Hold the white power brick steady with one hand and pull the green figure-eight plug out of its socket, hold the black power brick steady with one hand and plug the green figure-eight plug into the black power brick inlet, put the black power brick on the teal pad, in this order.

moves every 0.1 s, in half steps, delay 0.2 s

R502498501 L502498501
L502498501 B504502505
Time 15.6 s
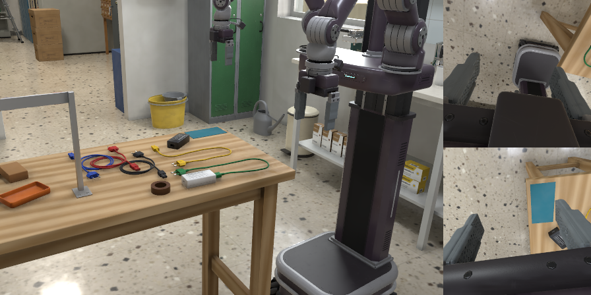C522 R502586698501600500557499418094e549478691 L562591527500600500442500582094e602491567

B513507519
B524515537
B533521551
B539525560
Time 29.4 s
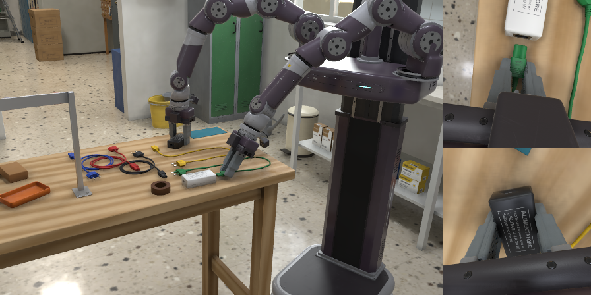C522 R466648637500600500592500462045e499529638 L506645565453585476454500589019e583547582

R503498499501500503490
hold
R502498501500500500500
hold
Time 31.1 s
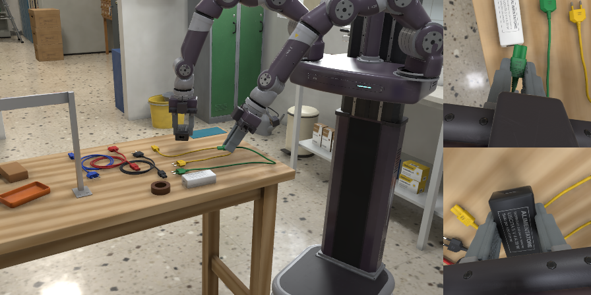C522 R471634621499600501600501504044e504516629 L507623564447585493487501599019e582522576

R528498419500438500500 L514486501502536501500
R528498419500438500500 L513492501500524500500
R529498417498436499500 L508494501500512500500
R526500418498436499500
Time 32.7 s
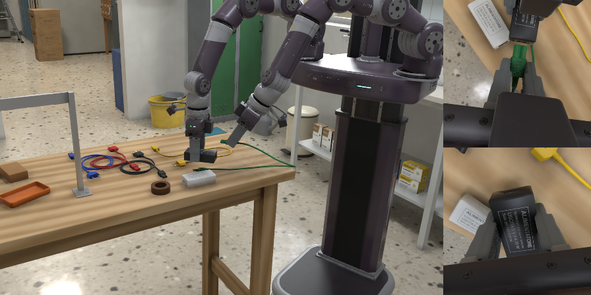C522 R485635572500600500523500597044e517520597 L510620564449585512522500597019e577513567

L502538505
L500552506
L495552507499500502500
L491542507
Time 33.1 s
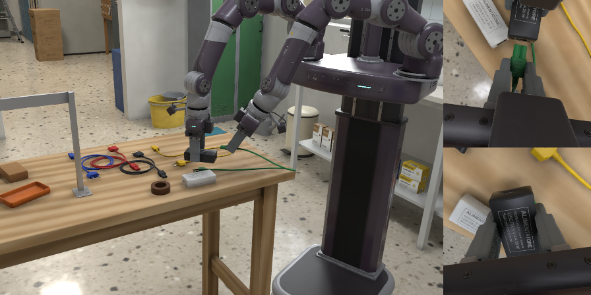C522 R485635572500600500523500597044e517520597 L509626565449585512522500597019e576517567

L491522505
L492506503
L492498503
L490496505
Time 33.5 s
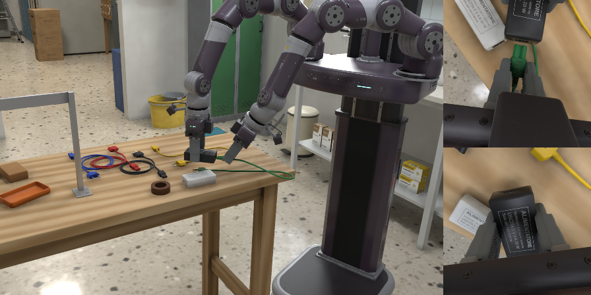C522 R485635572500600500523500597044e517520597 L507634566449585512523500597019e573525568

L490498505
L488498504
R506498500499498497500 L490500505499500502500
R506498500500498496500 L487498506
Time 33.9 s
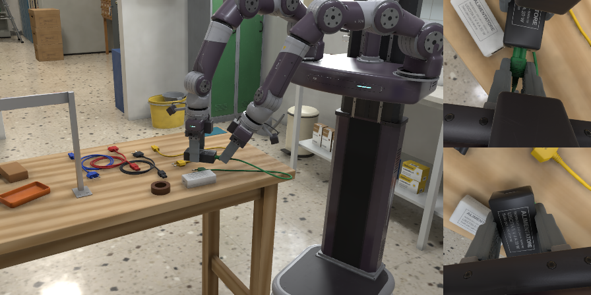C522 R485636572499600500523500597044e517520597 L504633566448585512522500597019e572526568

R506496500500500496500 L485498505501500503500
L483498504
R511496500500500496500 L483498506500500504500
L483498506
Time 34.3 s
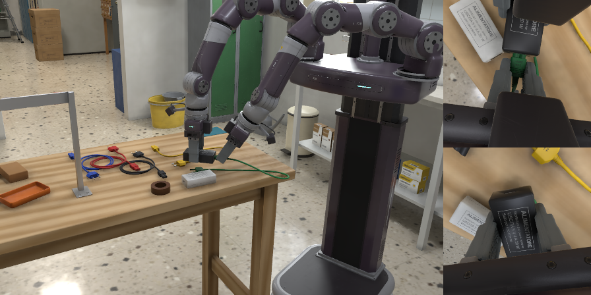C522 R484636572500600500522500597044e516521597 L502634567448585512522500597019e572527569

L485496505
L487496506
hold
R517498500
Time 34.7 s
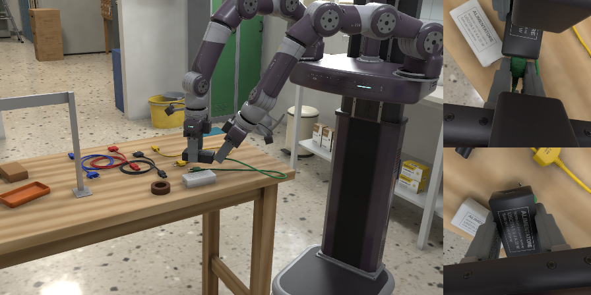C522 R483636572499600500522501597044e516521598 L500634567448585511522501598019e571528569

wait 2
L499496504501502503500
L506496500
R513496499 L509496499500502500500
R509496499500500496500 L512496498
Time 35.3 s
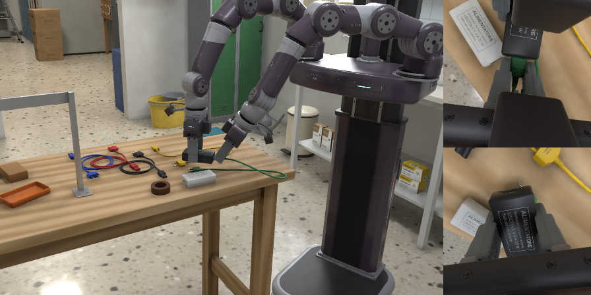C522 R484636572500600500522500597044e516521598 L501634567448585511522500598019e571528569

hold
hold
hold
L504498500500500500519
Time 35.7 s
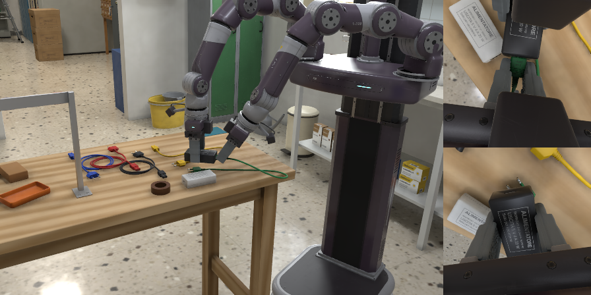C522 R485636572503600500523500597044e516521598 L502633567449585512523500597019e571527569

hold
hold
hold
L506490500
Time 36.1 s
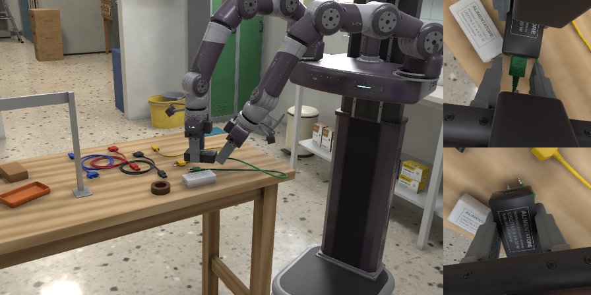C522 R485636572503600499522500597044e516521598 L502634567449585512523500597038e571527569

L511476500
L523454496
L535426492
R504490500 L555416481500500500503
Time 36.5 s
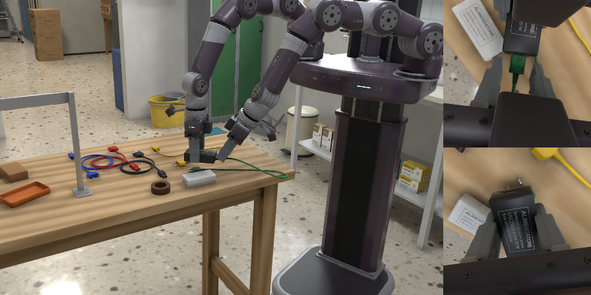C522 R485636572503600499522500597044e516521598 L503630566449585512523500597038e572525569

R506480502 L578422466499500497500
R506460502 L594438451500500496503
R507436503 L604452442
R507416503 L608462439501502496503
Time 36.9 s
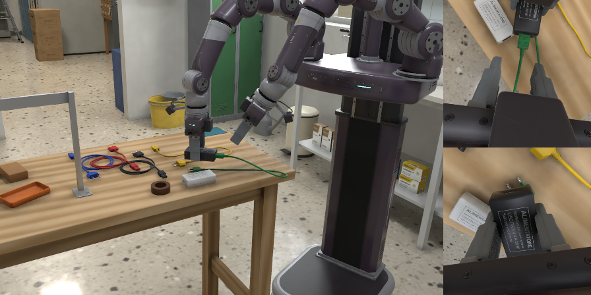C522 R485634572503600499522500597044e516520598 L513616562449585511522501597041e580508566

R509404506 L608466437500502496500
R510396508500504500500 L610466438
R515394512500508500500 L608466439500500496500e570458465
R519390516502514501500e535424527 L605466440500500496504e573466468
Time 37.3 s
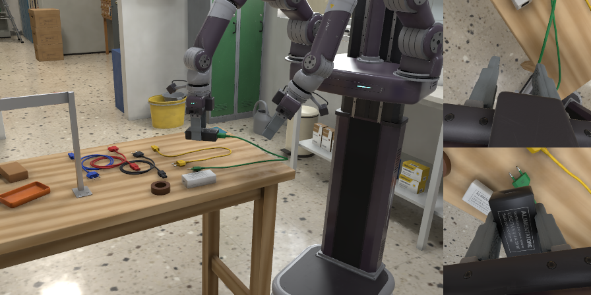C522 R486618573502600499522501597044e520507601 L535606549450586511523501597045e593495557

R524390522503524499500e518454514 L599468444500502496500e566466470
R527396525502532501500e544430535 L578474455500502496500e533482483
R529402531501536503500 L555484470
R526422527502532501500 L530490484
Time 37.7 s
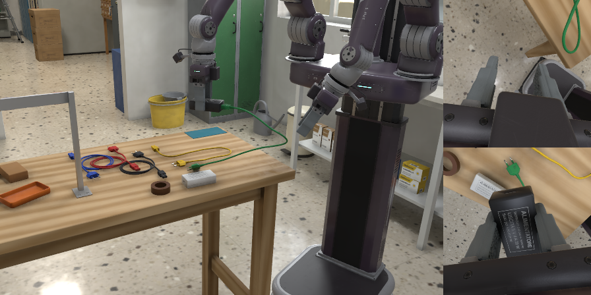C522 R490594577501600499536500593044e529491608 L559598535452587511524501597049e608487551

R520448521501524498500 L513496494
R511472511501512498500
R505488504 L502500501
R502496501500502500500
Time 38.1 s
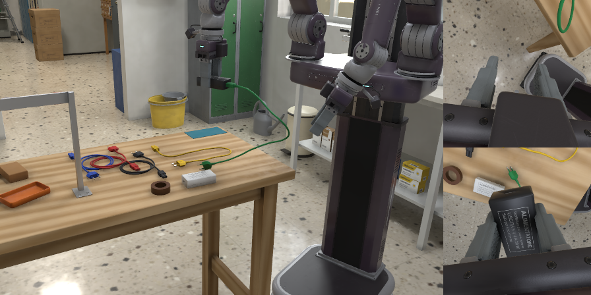C522 R495579581500600499554501584044e538479615 L564597532453588511524500597049e613484548

hold
R503496503
hold
hold
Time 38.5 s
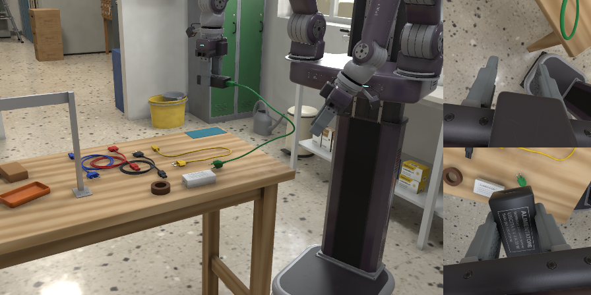C522 R495579581500600500555500584044e538479616 L564597532453588511524500597049e613484548

L501498503
R503498503
hold
hold
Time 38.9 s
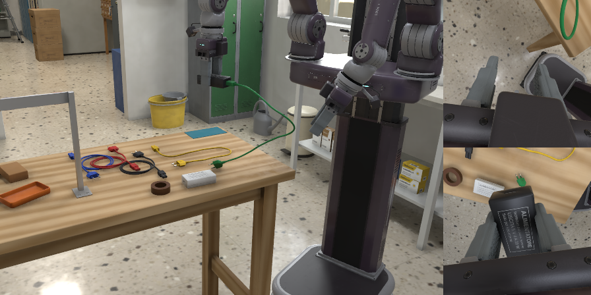C522 R495579582500600500555500584044e538479616 L564597532453588511524500597049e613484548

R502496501
R502496501
R503490508498506499500
R507482516496516499500
R510468530494532500500
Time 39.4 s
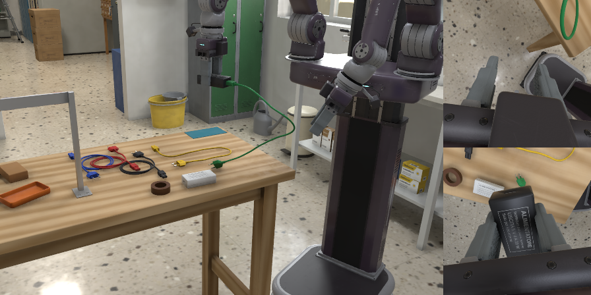C522 R495579582500600500555500584044e538479616 L564597532453588511524500597049e613484549

R510458545492546499500
R509462559491556496500
R505474569493562495500
R499484573497566497500
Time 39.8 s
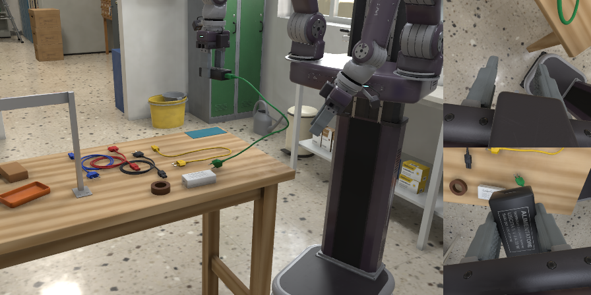C522 R496573588499600495572504569044e543474622 L564597532453588511524500597049e613484549

R499492573497564497500
R499494573497564497500
R498494577497566497500
R498496577497566497500 L502498501
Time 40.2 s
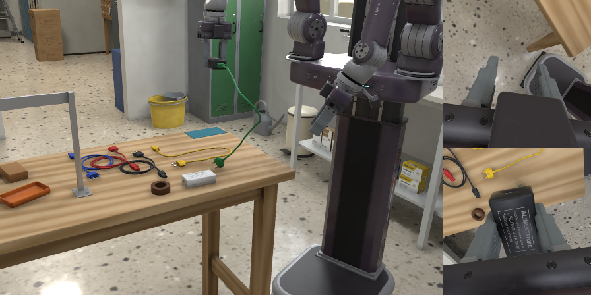C522 R496570601499600491594504534044e547470631 L564597532453588511524500597049e613484548

R498498577499566497500
R498502577499566497500
R497504578499566497500
R495508580501566498500
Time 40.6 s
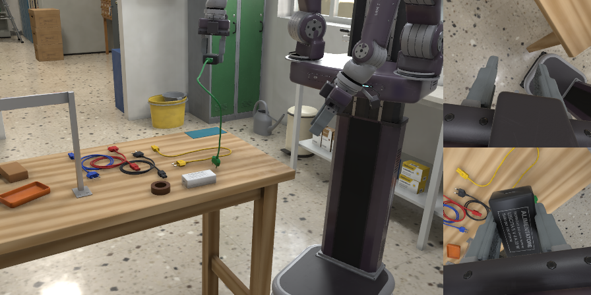C522 R495569618496599490598502481044e550469637 L564597532453588511524500597049e613484548

R495514580503564499500
R496532580503560499500
R497550578503554497500
R497566568504540495500
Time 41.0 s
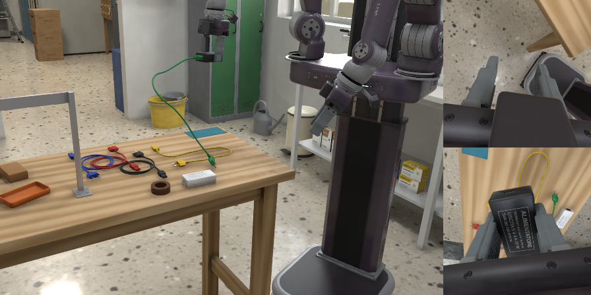C522 R493572635493599492578500437044e550469642 L564597532453588511524500597049e613484548

R497580557503526497500
R498588544503514497500
R498590538503506497500
R499592536503504497500
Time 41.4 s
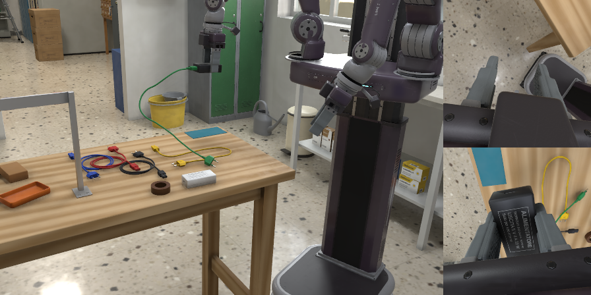C522 R492586649494600495555499416044e539474647 L564597532453588511524500597049e613484548

R501592535503504497500
R501592535503502497500
R501592535
R501592535504500500500
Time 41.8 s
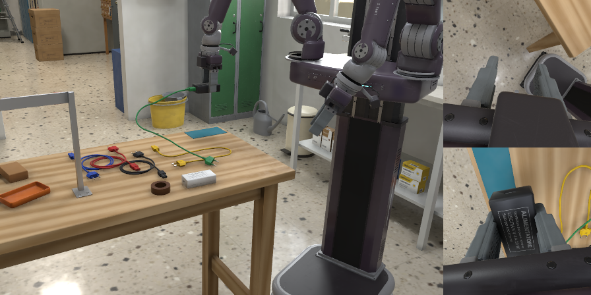C522 R491603656497600497552499414044e525486652 L564597532453588511524500597049e613484548

R502590533505500498500
R503586531
R504576529503500499500
R503554520
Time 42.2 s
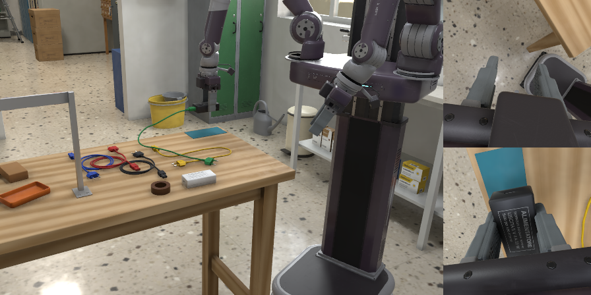C522 R491626664500600500551500414044e513502659 L564597532453588511524500597049e613484548

R502532512
R502514505
hold
hold
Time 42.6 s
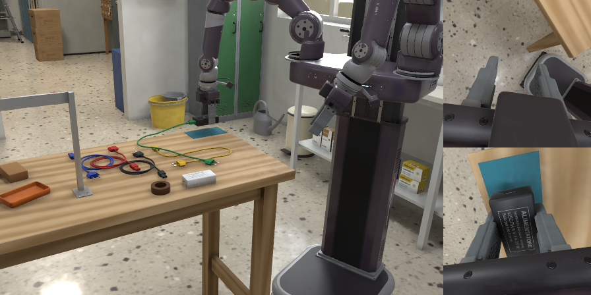C522 R491638668501600501551500414044e509514663 L564597532453588511524500597049e613484548

hold
hold
hold
R503498499
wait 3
R503502499
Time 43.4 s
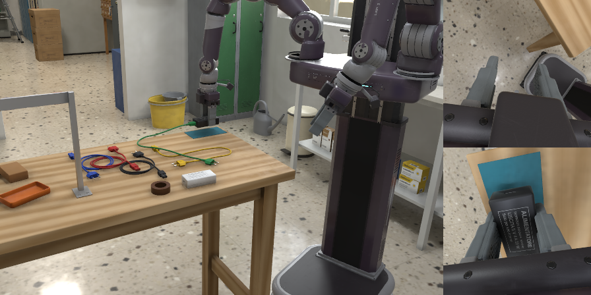C522 R491639668501600501551500414044e508514663 L564597532453588511524500597049e613484548

R503510499
R504522501
R504530501
R504528501
R502520501
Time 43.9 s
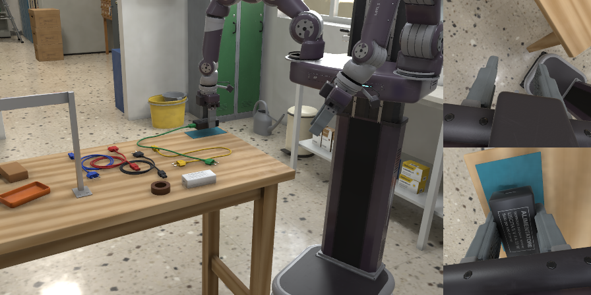C522 R491641668501600501551500414044e507517663 L564597532453588511524500597049e613484548

R502510501
R504502500
R504502500
hold
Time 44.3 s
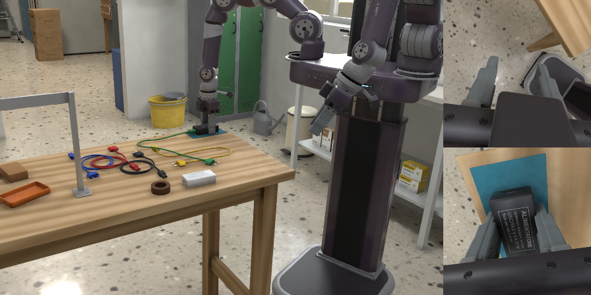C522 R491647669501600501551500414044e506522664 L564597532453588511524500597049e613484548

hold
R502498501500500500500
hold
hold
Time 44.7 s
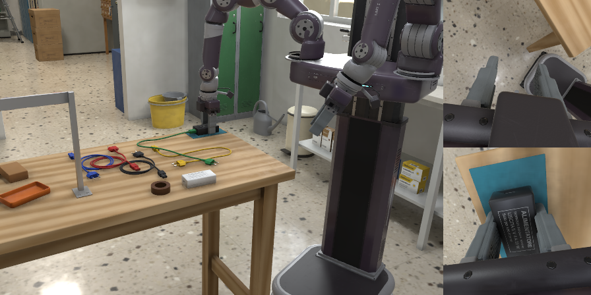C522 R491647669500600500551500414044e506522664 L564597532453588511524500597049e613484548

hold
R502496501
hold
hold
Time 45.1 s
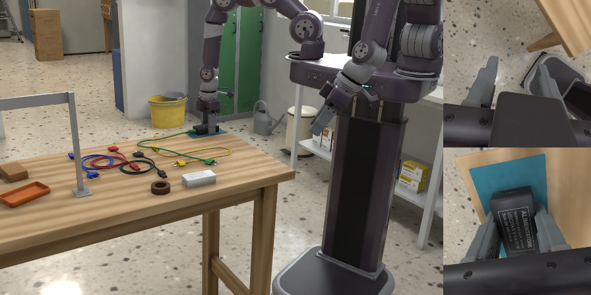C522 R491647669500600500551500414044e506522664 L564597532453588511524500597049e613484548

hold
R503498499500500500520
hold
hold
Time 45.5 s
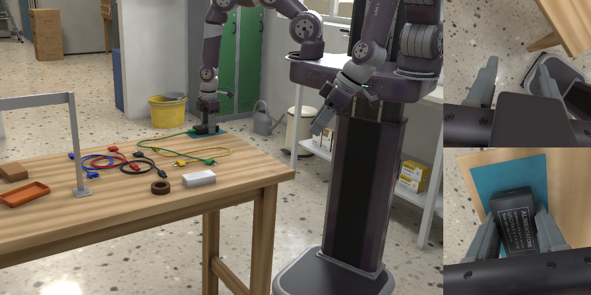C522 R491647669501600501551500414044e506522664 L564597532453588511524500597049e613484548

hold
R504494501
R504484501
R503464499
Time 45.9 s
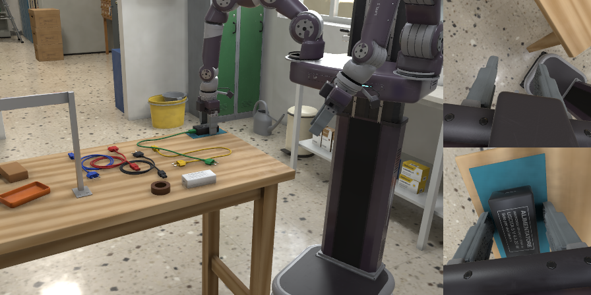C522 R491647668501600501551500414064e506522664 L564597532453588511524500597049e613484548

R503430499
R503404499501500498509
R502390501
R502394501500500500512
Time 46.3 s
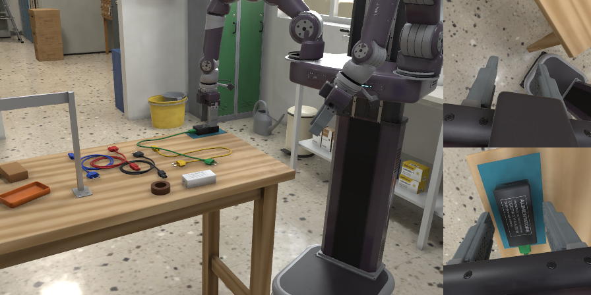C522 R491637668500600501551500414064e508514663 L564597532453588511524500597049e613484548

R502424501
R500454500
R502478501
R502492501
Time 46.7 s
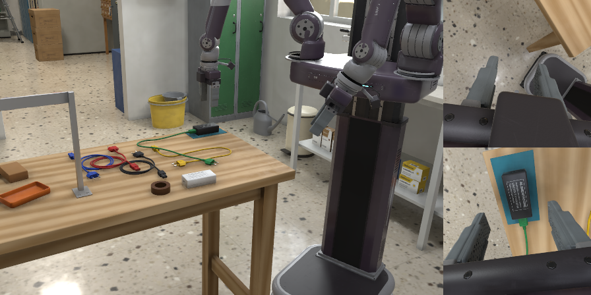C522 R491618668500600501551501414076e517497660 L564597532453588511524500597049e613484548

hold
hold
hold
hold
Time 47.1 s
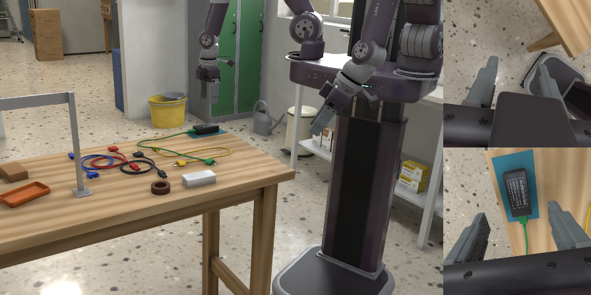C522 R491617668501600501551500414076e518495660 L564597532453588511524500597049e613484548

hold
hold
hold
hold
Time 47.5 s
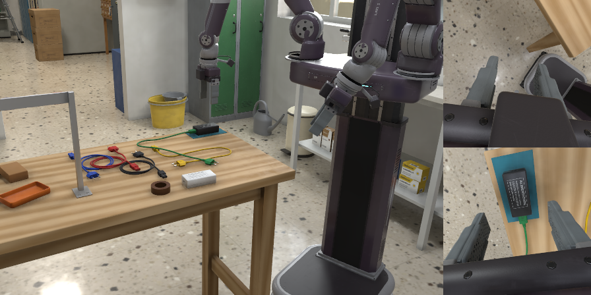C522 R491617668501600501551500414076e518495660 L564597532453588511524500597049e613484548

hold
hold
hold
hold
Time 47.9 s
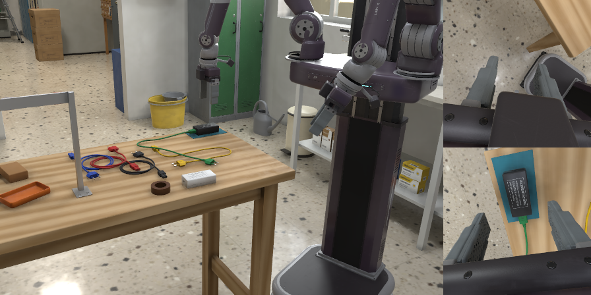C522 R491617668501600501551500414076e518495660 L564597532453588511524500597049e613484548

done
